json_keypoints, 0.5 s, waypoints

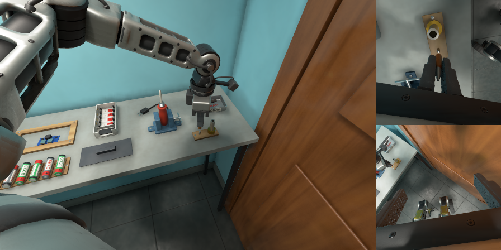R 253 -190 554, 50 0 -87, 0 -100 0, 110. L 497 171 73, 0 0 -100, -95 -32 0, 11. Base. Head 25 46. Camera 113 34 475, 63 30 -72, 43 -90 0
{"right": {"points": [193.1, -190.5, 657.6, 253.2, -125.3, 553.9, 253.1, -255.3, 553.5]}, "left": {"points": [497.0, 171.7, 193.2, 482.6, 166.5, 73.2, 511.5, 176.4, 73.2]}, "base": [0.0, 0.0, 0.000], "head": [0.443, 0.802]}

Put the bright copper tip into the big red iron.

{"right": {"points": [193.0, -190.7, 657.4, 253.0, -125.5, 553.6, 252.9, -255.5, 553.3]}, "left": {"points": [487.6, 265.0, 325.6, 477.9, 261.4, 205.6, 496.9, 267.8, 205.5]}, "base": [-0.1, 0.0, 0.000]}
